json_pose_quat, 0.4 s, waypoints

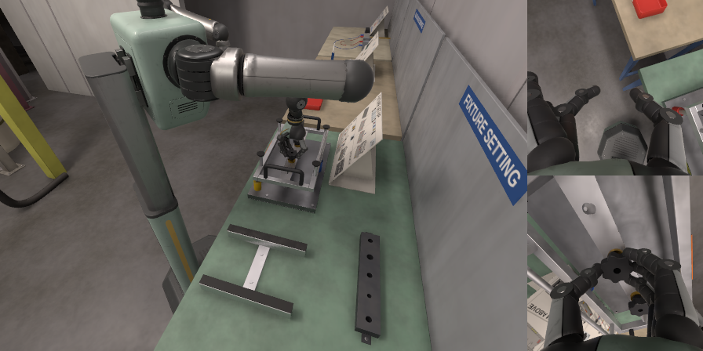R 424 -168 142, 1 2 -100, -29 96 1, 39, tips 0 -26 145, 23 20 145, 0 30 146, -23 20 145. L 527 337 243, 57 14 -81, 26 -96 2, 44, tips 0 31 145, 23 -102 129, 0 -30 147, -23 -100 132. Base. Camera -149 -821 772, 41 63 -66, 83 -56 -2
{"right": {"position": [0.424, -0.168, 0.142], "rotation": [0.007, -0.147, 0.989, 0.008], "gripper": 0.039, "thumb": [0.000, -0.026, 0.145], "index": [0.023, 0.020, 0.145], "middle": [0.000, 0.030, 0.146], "ring": [-0.023, 0.020, 0.145]}, "left": {"position": [0.527, 0.337, 0.243], "rotation": [0.032, -0.943, -0.130, -0.306], "gripper": 0.044, "thumb": [0.000, 0.031, 0.145], "index": [0.023, -0.102, 0.129], "middle": [0.000, -0.030, 0.147], "ring": [-0.023, -0.100, 0.132]}, "base": [0.000, 0.000, 0.000]}

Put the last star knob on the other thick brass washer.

{"right": {"position": [0.424, -0.167, 0.139], "rotation": [0.015, 0.298, 0.955, 0.004], "gripper": 0.025, "thumb": [0.000, -0.008, 0.139], "index": [0.023, 0.017, 0.144], "middle": [0.000, 0.009, 0.141], "ring": [-0.023, 0.015, 0.144]}, "left": {"position": [0.527, 0.336, 0.243], "rotation": [0.033, -0.943, -0.129, -0.306], "ring": [-0.023, -0.104, 0.128]}}
